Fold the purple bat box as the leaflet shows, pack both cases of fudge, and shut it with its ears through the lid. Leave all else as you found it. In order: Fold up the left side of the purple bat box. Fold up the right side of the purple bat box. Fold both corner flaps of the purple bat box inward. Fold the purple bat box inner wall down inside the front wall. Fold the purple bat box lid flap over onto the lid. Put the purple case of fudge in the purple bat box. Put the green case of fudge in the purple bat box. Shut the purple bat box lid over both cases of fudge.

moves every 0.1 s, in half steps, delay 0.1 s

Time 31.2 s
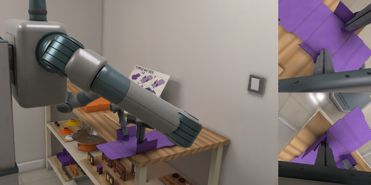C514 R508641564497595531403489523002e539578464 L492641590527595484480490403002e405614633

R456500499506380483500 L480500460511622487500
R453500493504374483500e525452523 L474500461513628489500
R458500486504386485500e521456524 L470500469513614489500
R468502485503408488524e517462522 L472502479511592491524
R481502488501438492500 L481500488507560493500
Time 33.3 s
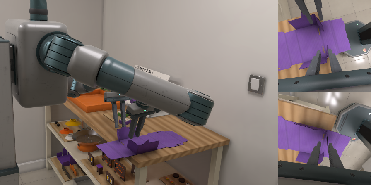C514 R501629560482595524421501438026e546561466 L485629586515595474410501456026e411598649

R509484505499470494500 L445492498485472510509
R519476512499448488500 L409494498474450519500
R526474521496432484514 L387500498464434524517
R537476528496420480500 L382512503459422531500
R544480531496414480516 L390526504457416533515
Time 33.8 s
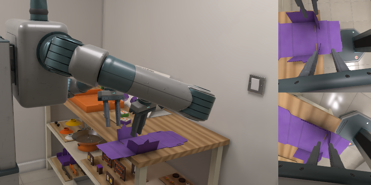C514 R505626562482597518442505419040e548556472 L471629586514592464426486434050e393601651

R548488533496412480500 L406540506455416533500
R552496531496412480516e504460572 L420552507455414533515
R551508529496412480500 L436564507455414533500
R551516525496412478516 L449572508455414533515e348508456
R546528515496412478500 L463580508455414531500e365512444
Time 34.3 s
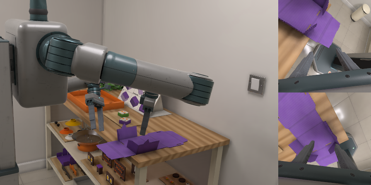C514 R514625568488599506498506400085e549549485 L455638587520582447479451416093e360603648

R541536508496414480505 L474588505457416531505e384518434
R532538500496424482500 L488610499461424528500
R525534493496440486500 L497622492468436524500
R515524492499462490500 L501600490480456516500
L499560492489474509500
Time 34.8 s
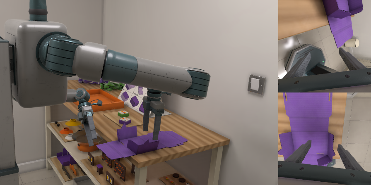C514 R522633569499600500550501413093e549548490 L451660587536571439533430437100e342608634

hold
hold
hold
hold
hold
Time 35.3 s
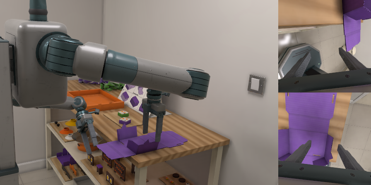C514 R522633569500600500553500415093e549548490 L451663587538571440538429440100e341609632

hold
L500498496
R500498496 L502496496
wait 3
R500530502500498500500 L501506494
R498560504500496500500 L505512489
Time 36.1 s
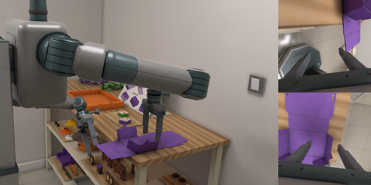C514 R522633569500600500553500415093e548548490 L451663587538571440538429440100e341609632

R498584504 L510514483
R500584502 L512510479
R500570500 L514506476
R500552496 L512500479
R498530496 L510482483
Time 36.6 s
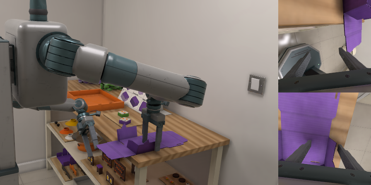C514 R522648570500600500554500416093e546557492 L453665584538571440538429440100e343612630

L509460489
L512436499502500500500
R498508498 L517420510504500502500
R496508500 L528414519506500503500
R494508505498500498492 L537412528511500507500e562496537
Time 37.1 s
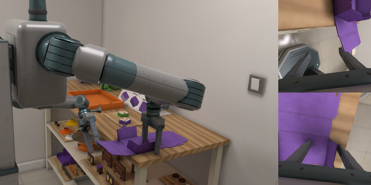C514 R522650570499600501554501416092e546558491 L455656583537572441538430439099e347611633

R493508507 L548418535513500507500e581498539
R493508507496500498492 L557424540513498509500
R489508509 L568432531511498507500
R491508509498500498492 L576436518509498505500
R489508511 L581440503
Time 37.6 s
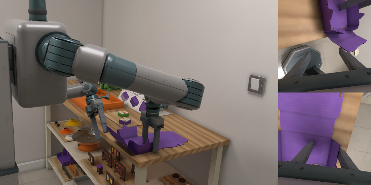C514 R521650572499600501554501416067e545558494 L465641590534578447541437434099e364611640

R491508509498500498494 L582444495
L580452493
L578464493
L573480490
L569494486500500502500
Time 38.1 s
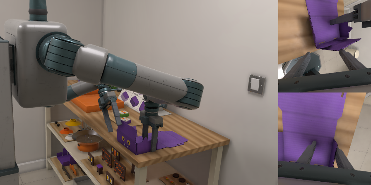C514 R520650573500600501554501416059e545558495 L481632589533579448542438433100e384611641

L559504487502500502500
L549508493506500503492
L539514504511498507500
L531520511515498508490
L523528512517498510500
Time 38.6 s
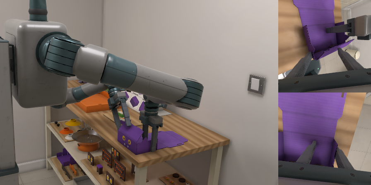C514 R520650573500600501554500416059e545558495 L491633588531581450543442431085e396611640

L515536508517498510500
L508536503515498508500
L504532500513500509500
L502528498513500509500
L502524500513500509500
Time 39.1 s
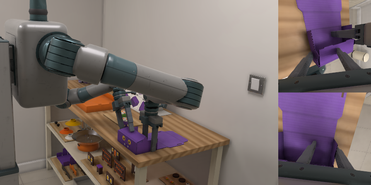C514 R520650573500600501554500416059e545558495 L494639589526587459547451426084e401611639

L500522498513500507500
L498524496511500507500
L496520496509500505500
L498516496
hold
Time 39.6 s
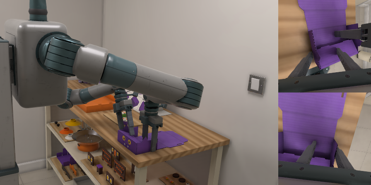C514 R520650573500600501554500416059e545558495 L494642589523591464548458423084e404611638

hold
hold
hold
R496468496
R497426494
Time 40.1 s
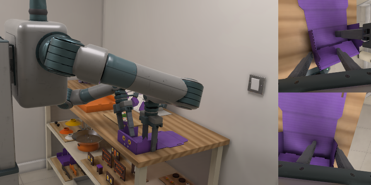C514 R520650573500600501554500416059e545558495 L494643589522591465549458423084e404611638

R499382494
R499364494500506502503
R489386495499534510500
R479422494496568519495
R469456493495596527500e504500479
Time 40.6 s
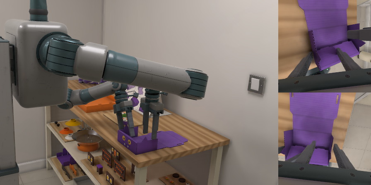C514 R520630573498600500547501412063e548547493 L494643589523591465549458423084e404611637

R461474490495608529500
R454484485495614531500
R450490481495614531500
R443498478495614531500
R441504474495616531497
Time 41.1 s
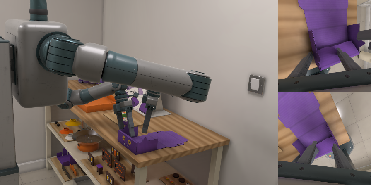C514 R511625570479597507468499405057e549552484 L494643589522591465549458423084e404611637

R434510471495616531500
R434520469495610531500e489548421
R449546475496580523500e485554439
R470572485498546514492e484552464 L496498498
R483574494 L492470503
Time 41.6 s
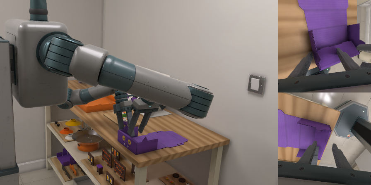C514 R501630565471594520420488442046e547561471 L494643589522591465549459423084e404611637

R490556499 L489434509
R494532501 L486406516
R496520500502500498500 L486394516502500500483e532446553
R498526500505500493500 L484414504e530444551
R500536502509500487496 L487442491502500502474e527452541
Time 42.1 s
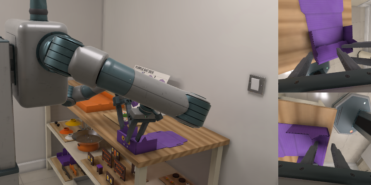C514 R499638565471593522417487446046e545566470 L493629591522591466549459423067e408604644

R502546504510500483500 L489472477
R502548504512500481500 L495492468502500504483
R500536502 L498506464
R498520500505498491478 L500514464502502502483
R498506498 L502518464
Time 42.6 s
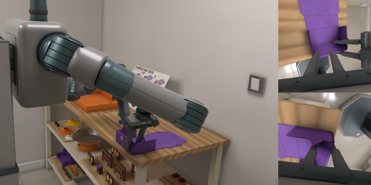C514 R500646566481594528416499446030e543570469 L491625587521592468550461422020e412602645

R498500498500500498490 L502520468502500502484
R496498496500500500490 L503518472
R496496496500500500490 L504516477
R496496496500500502490
R498496498498500502490
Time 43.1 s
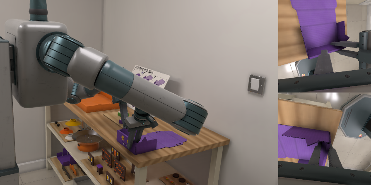C514 R500646566482594529416501445021e543570468 L492629581520593468550463422000e414605641

R498498498498500502490
R498498498498500502490
R498498498498500502491
R498500500498500502492
R498500500500500500492
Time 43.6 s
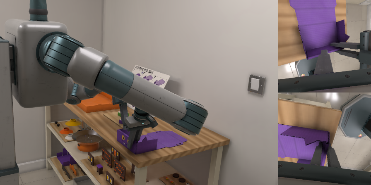C514 R499645566482594529416501445016e543570468 L492630580520593468550463422000e414605641

R498500500500500500492
hold
R498498500498500502493
R498498500498500502494
R498498500500500502494
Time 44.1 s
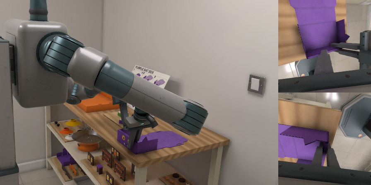C514 R499645566482594529416500445012e543570469 L492630580520593468550463422000e414605641

R498500498500500500500
R498498498500500500495
R498498498500500500495
hold
R498498500
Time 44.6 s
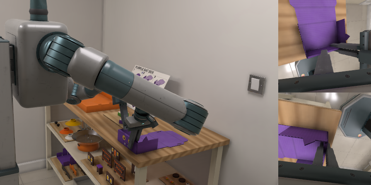C514 R499646566481594529416500446009e543570468 L492630580520593468550463422000e414605641

R498498502 L496500500
hold
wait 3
R498498498 L498518498
L498538498
L498548498
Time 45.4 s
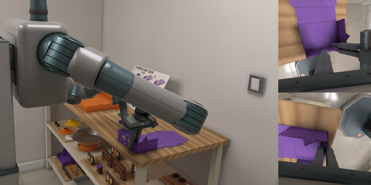C514 R499646566481594529416500446009e543570469 L492631581520593469550463422000e413606640

L498542500
L496530502
L496528502
R496498502
R496502502500500500515
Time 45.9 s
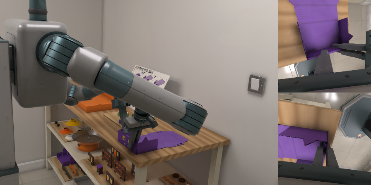C514 R499646566481594528416500446009e543571469 L492634580521592467549461422000e411607640

R496504502500500500513
hold
hold
hold
hold
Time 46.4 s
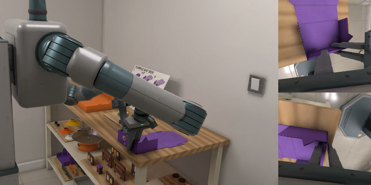C514 R499647566481594528416500446022e543571469 L492635580521592467550461422000e411607640

L496522500
R500498500 L496506500
L496486500
L496466500
L496452500
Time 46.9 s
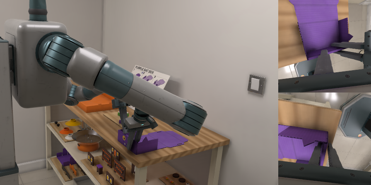C514 R499647566481594528416500446022e543571469 L492634580520593468550462422000e412606640

L496454500
hold
L498488498
hold
hold
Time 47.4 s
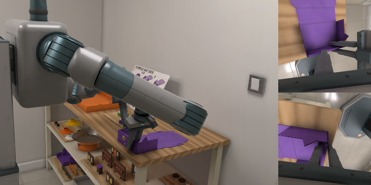C514 R499647566481594528416500446022e543571469 L492628581520593469550463422000e414604641

hold
hold
hold
R500492500 L504488504506520497514e521464528
R500486500502500500478 L511480511510538497515e541440542
R500484500 L522474520514554496500
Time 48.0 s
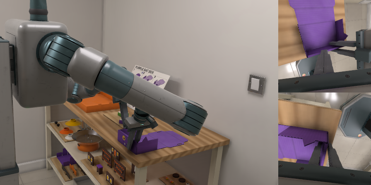C514 R499646566481594529416500446021e543571469 L493627581518593469543464417015e417601644

R500490500 L531474523516560496507
L539476526516562496500e567432521
L545480529518564496507e569416527
L554484536518562496500e571416520
L565486543518562496508
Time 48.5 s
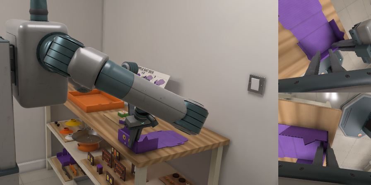C514 R500645566481594529416500446009e543570468 L501623586508596474504474404029e430586650

R496498498502500496500 L574490548516562496500
R496498498505500491500 L582492551516562496507
R496498498509500487500 L590496554518564496500
R496498496512500483500 L599500560518564496507
R494498497514500478500 L610504564517564494500
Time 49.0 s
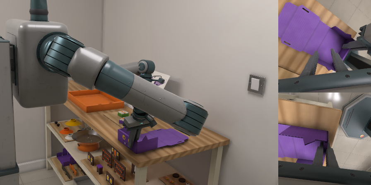C514 R499645566487594532416507446009e543571467 L518622597500599483463484409051e444574647

R494498497514500476500 L618508568517562494508
R494498497512500481500 L627512573517562494500
R494496499510500485500 L631514576519562494507
R496496498507500489500 L625516575517556494500
L618516568515550494500
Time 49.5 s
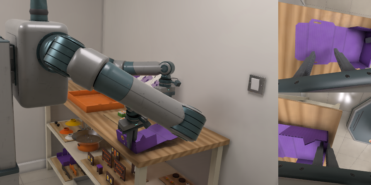C514 R499645565498592539418521447009e541575466 L542625610498600493428494431066e461562636

L605518561513542493500
L573526544511530495500
L539538526
L511548511
L498552504
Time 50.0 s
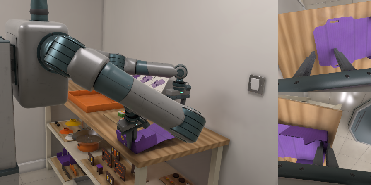C514 R499645565499592540418522447009e541575466 L557631618499600500416499446066e472557622

L492540497
L487524493
L485510492
L483502492
R498498500 L485500494
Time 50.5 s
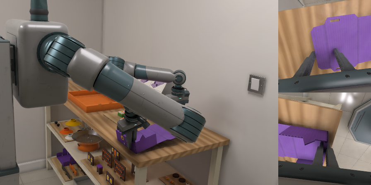C514 R498645565499592540418522447009e541575466 L555636618500600501416500446066e470561623

hold
hold
hold
hold
R502498504500500502500e504488504 L496508496
R502496504499500506500 L496520498
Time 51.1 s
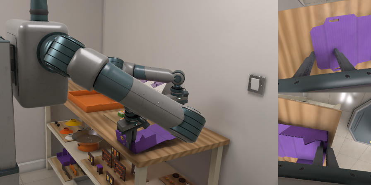C514 R498645565499592539418522447009e541575466 L554636617500600501416500446067e469561624

R502496504493500513500 L500534500
R505498506490500515500 L500546502
R507498505488500519500 L502552502
R505496508488502519500 L500554502
R505496506490502517500 L498546500
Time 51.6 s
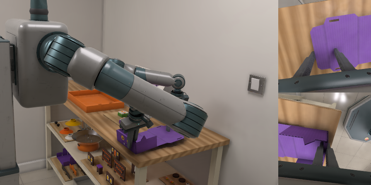C514 R499645565488594533417509445009e543571468 L556644618500600500416500446066e471564619

R503496506493502513500 L496536498
L494518497
L490502497
R500496504500500500500 L487488493
L481480490e489496525
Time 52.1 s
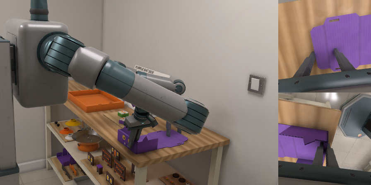C514 R499645566481594529416500446009e543569469 L556649618500600501416500446066e471565617

L474476487
L468474481498502500492
L461476474
L454482467496502502487
L454490465493502507500
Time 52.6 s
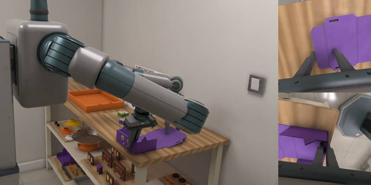C514 R498645565479594527417497445009e544569469 L553643617502600502416503446057e466565626

L459496470491502511490
L468504481490500517500
L474506485490500517491
L478514486488500517500
L481518488488500517500
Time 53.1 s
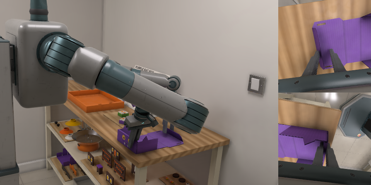C514 R499645566481594528416499445009e544569469 L547644612495600497416494446037e466566626

L483520490490500515500
L485522492492500515500
hold
L492510497
hold
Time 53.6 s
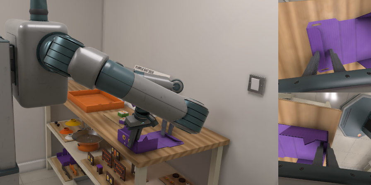C514 R500645566481594528416500445009e544569469 L544647611486599491417483447036e470566620

hold
hold
L494484499503500494513
R498498500 L494468499507500487527
L503456506510500481500
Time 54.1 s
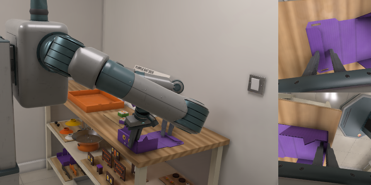C514 R500645566481594529416500445009e544569469 L544646610487599492417485447061e468567623

L511452511512500481508
R496498500504502496500 L528462521510500483500
R496498498505500491500 L539474526509500487500
R496500496510500485500 L526486519505500491500
R496500496512500481500 L504492504
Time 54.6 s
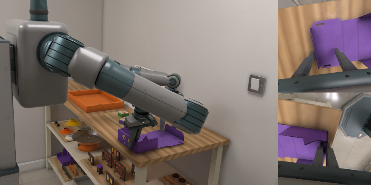C514 R499645566484594530416503446009e543570468 L549640614498600499416498446072e466564628

R492498497515500476500 L487496493
R492496497515500476500 L481494490
R492496497514500478500 L481486492
R494498499510500483500 L483478492
R496498498507500489500 L485480492
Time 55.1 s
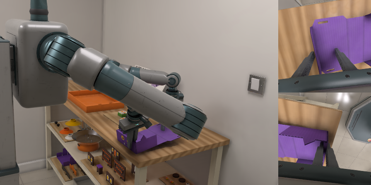C514 R498645565497592539418520447009e541574466 L547638613500600500416500446072e464565630

L485488490
R498498500 L483498490
L483502490
L485502494
hold
